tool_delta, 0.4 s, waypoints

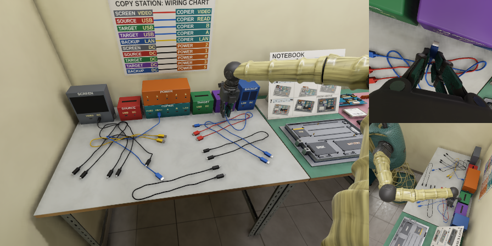R 214 564 760, -1 100 6, 99 0 14, 15. Base. Head -18 40. Camera 1413, 0 64 77, 100 0 0

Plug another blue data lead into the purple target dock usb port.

R521500501500501500491 B500500500
